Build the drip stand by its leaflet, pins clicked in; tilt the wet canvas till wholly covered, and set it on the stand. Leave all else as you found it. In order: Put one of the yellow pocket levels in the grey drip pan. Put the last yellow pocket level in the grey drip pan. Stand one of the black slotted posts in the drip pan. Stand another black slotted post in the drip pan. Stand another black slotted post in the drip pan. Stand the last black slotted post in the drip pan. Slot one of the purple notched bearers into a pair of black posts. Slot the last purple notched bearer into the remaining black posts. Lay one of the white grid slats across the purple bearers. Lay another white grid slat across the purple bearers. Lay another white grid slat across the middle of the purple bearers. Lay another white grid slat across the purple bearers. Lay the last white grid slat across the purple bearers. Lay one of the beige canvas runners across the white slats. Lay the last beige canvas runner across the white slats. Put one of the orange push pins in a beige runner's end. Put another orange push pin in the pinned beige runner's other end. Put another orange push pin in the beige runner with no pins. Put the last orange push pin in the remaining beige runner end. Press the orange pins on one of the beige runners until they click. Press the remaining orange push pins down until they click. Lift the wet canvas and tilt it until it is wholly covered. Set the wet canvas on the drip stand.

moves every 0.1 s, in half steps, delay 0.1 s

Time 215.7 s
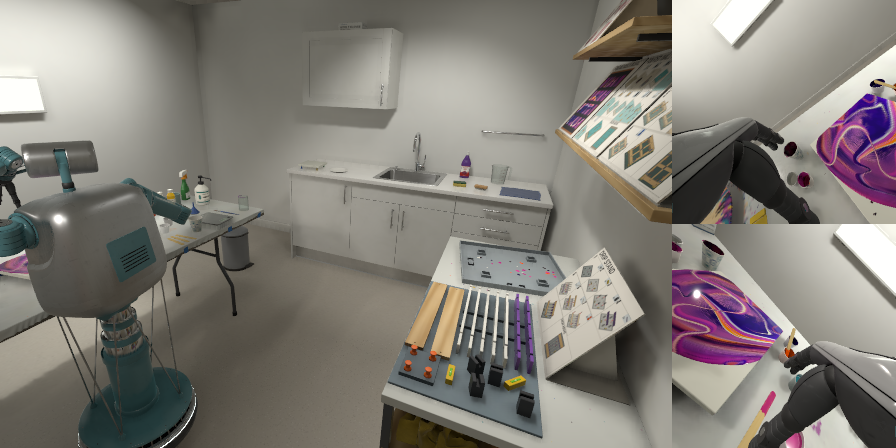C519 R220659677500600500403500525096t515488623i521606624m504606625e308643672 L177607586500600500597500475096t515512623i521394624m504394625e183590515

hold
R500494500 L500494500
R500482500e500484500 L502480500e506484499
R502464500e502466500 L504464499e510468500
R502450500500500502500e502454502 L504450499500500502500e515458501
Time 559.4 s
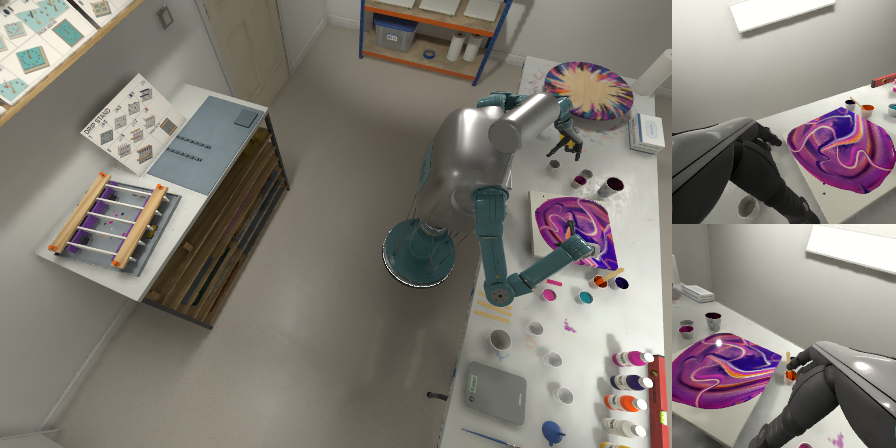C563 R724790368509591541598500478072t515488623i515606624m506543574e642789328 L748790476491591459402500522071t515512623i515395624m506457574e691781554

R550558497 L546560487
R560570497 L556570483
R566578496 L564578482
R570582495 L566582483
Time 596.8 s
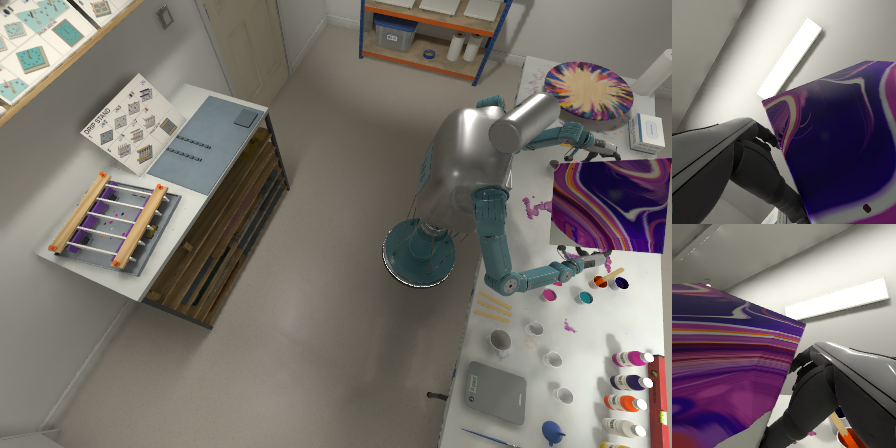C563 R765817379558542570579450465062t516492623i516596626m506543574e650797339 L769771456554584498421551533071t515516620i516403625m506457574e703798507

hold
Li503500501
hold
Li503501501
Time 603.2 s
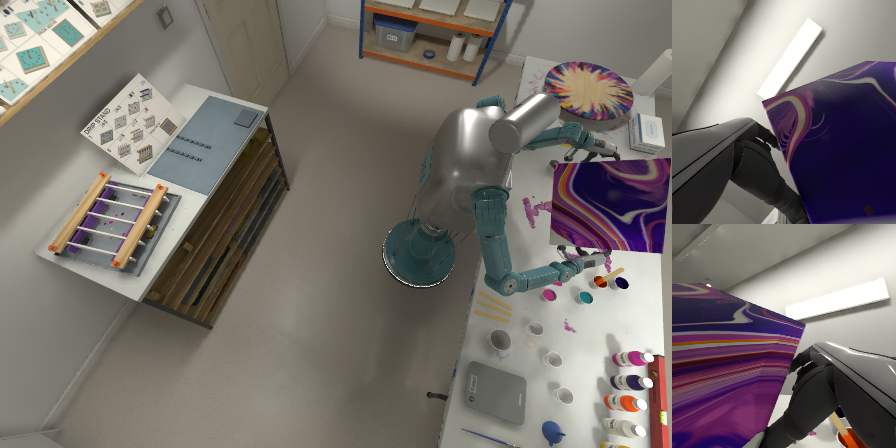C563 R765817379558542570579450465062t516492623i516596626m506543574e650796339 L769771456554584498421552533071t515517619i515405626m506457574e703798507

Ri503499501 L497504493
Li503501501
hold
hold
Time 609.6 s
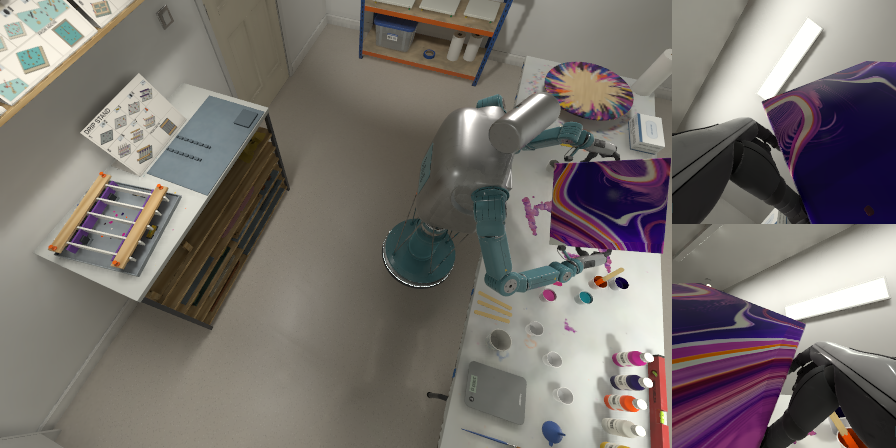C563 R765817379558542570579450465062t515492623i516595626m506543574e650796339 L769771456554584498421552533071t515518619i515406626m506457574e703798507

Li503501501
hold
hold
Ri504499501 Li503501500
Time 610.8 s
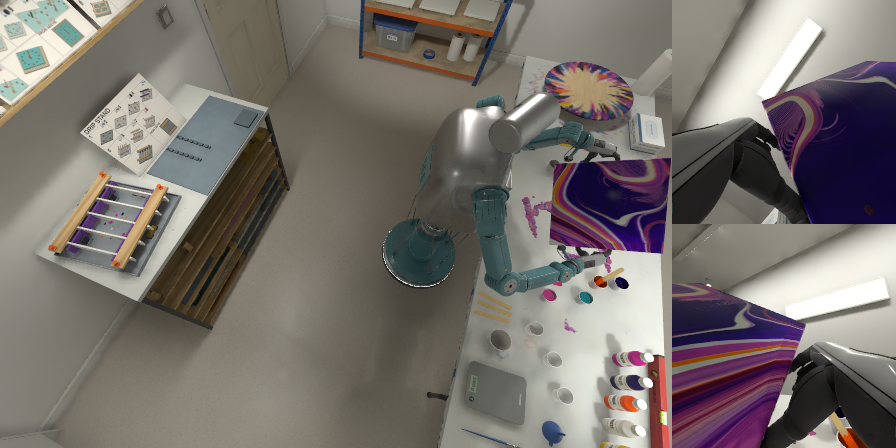C563 R765817379558542570579450465062t515492623i516596626m506543574e650796339 L769771456554584498421552533071t515517619i516405626m506457574e703798507

hold
Li503501501
hold
hold
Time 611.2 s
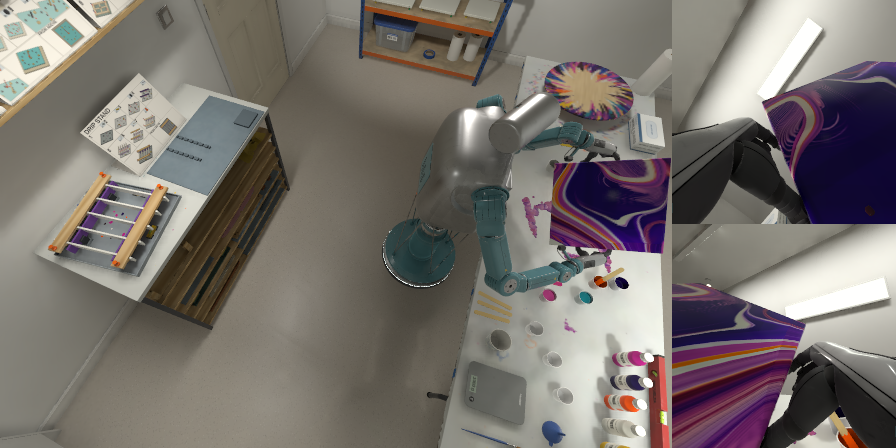C563 R765817379558542570579450465062t515492623i516596626m506543574e650796339 L769771456554584498421552533072t515518619i516404626m506457574e703798507

Li503501500
Li503500500
hold
hold
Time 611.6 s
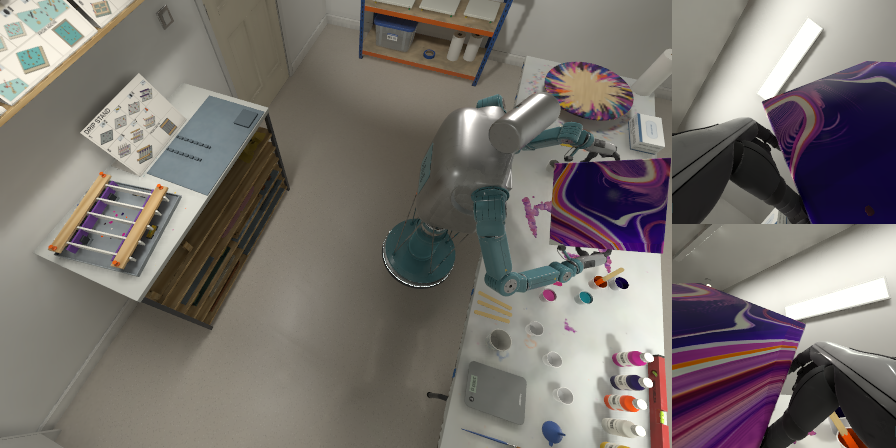C563 R765817379558542570579450465062t515492623i516596626m506543574e650796339 L769771456554584498421552533072t515518619i516405626m506457574e703798507

hold
hold
hold
hold
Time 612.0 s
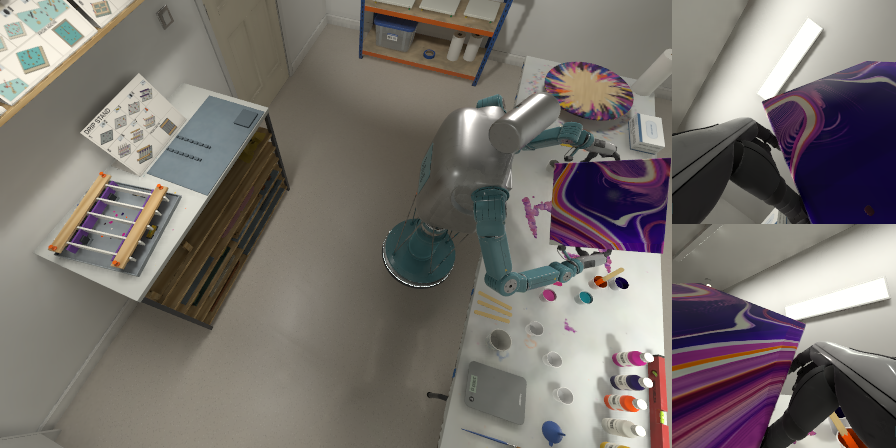C563 R765817379558542570579450465062t515492623i516596626m506543574e650796339 L769771456554584498421552533072t515518619i516405626m506457574e703798507

hold
hold
Ri504500500
hold
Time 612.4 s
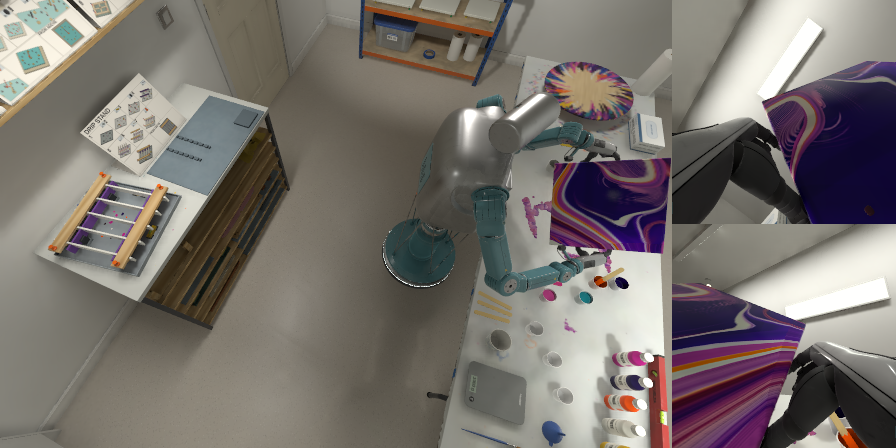C563 R765817379558542570579450465062t515492623i516595626m506543574e650796339 L769771456554584498421552533072t515518619i516405626m506457574e703798507

hold
Ri503500501
Ri503499501
hold
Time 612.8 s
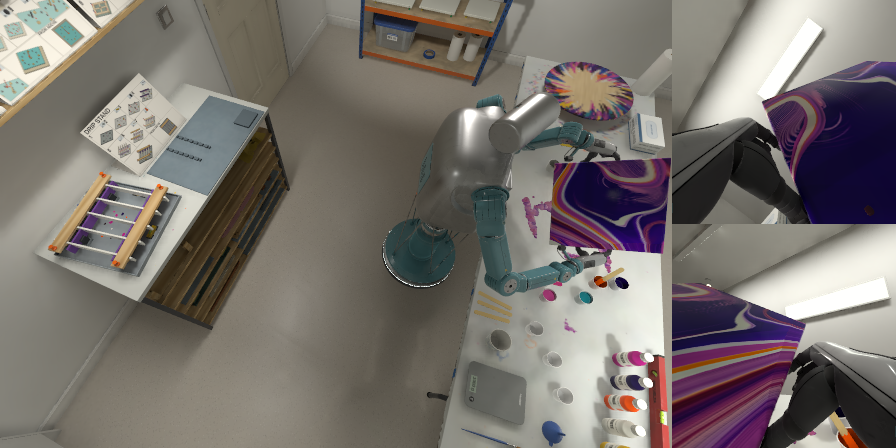C563 R765817379558542570579450465062t515492623i516596626m506543574e650796339 L769771456554584498421552533072t515518619i516405626m506457574e703798507

hold
hold
Ri504499500
Ri504500500 Li503501500
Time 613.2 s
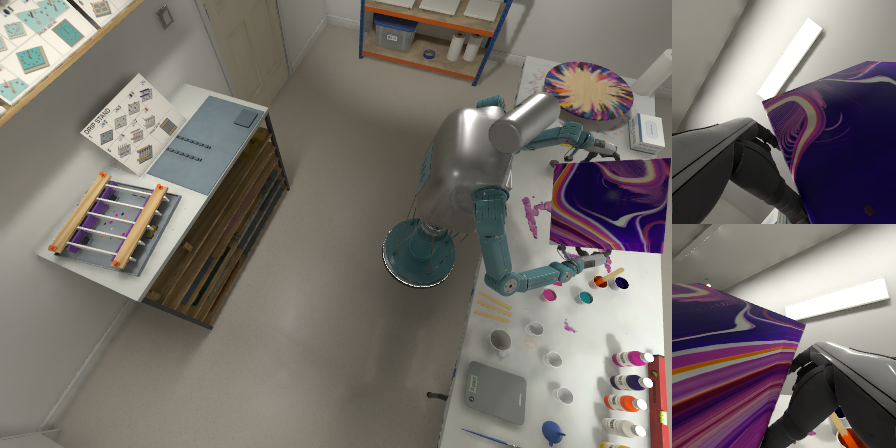C563 R765817379558542570579450465062t515492623i516595626m506543574e650796339 L769771456554584498421552533072t515518619i516405626m506457574e703798507

hold
hold
Li503500501
Ri504500501
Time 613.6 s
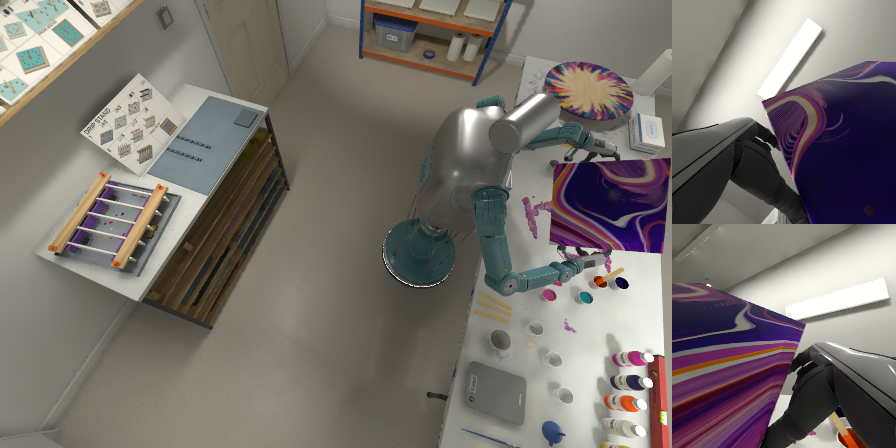C563 R765817379558542570579450465062t515492623i516595626m506543574e650796339 L769771456554584498421552533071t515518619i516405626m506457574e703798507

Ri504499501 Li503501501
hold
hold
Li503501500
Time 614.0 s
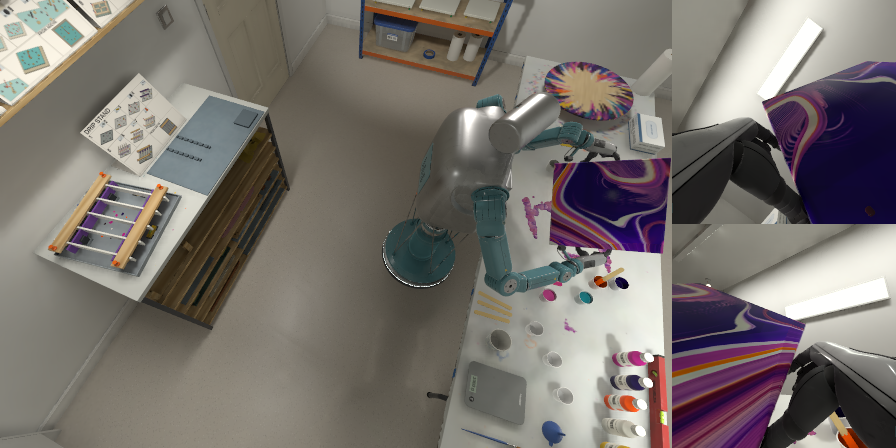C563 R765817379558542570579450465062t515492623i516595626m506543574e650796339 L769771456554584498421552533072t515518619i516405626m506457574e703798507

Ri504499500
Li503500500
Ri503500500
hold
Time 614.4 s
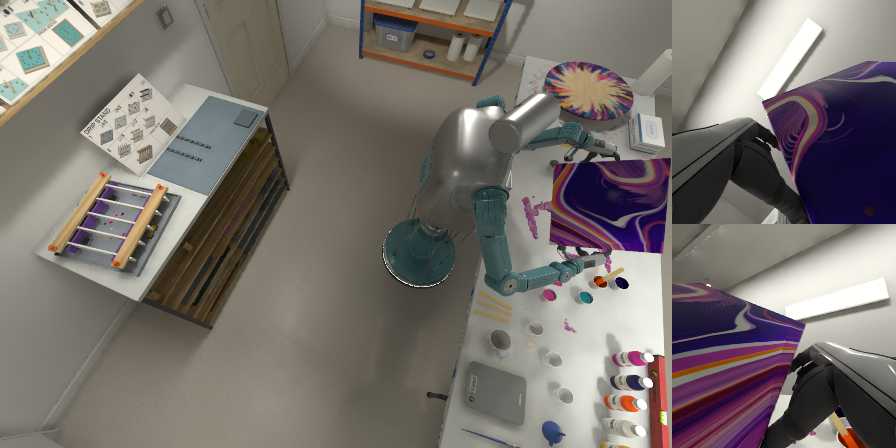C563 R765817379558542570579450465062t515492623i516595626m506543574e650796339 L769771456554584498421552533072t515518619i516405626m506457574e703798507

hold
hold
hold
Ri504499501
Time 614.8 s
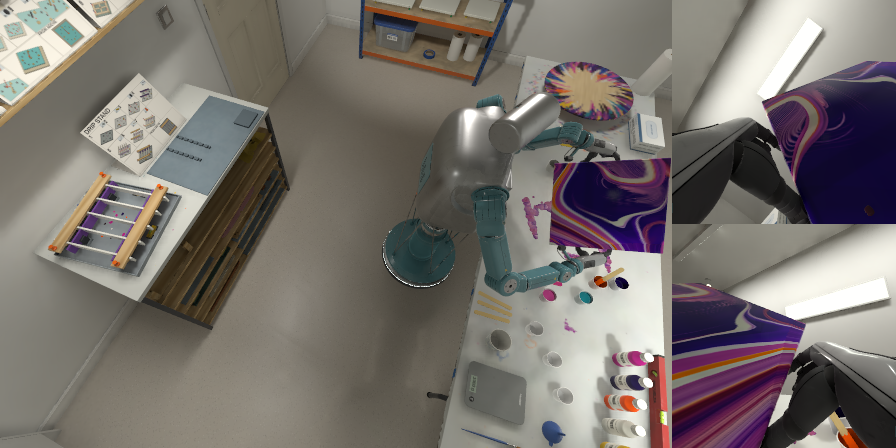C563 R765817379558542570579450465062t515492623i516595626m506543574e650796339 L769771456554584498421552533072t515518619i516405626m506457574e703798507

Li503501501
hold
hold
hold
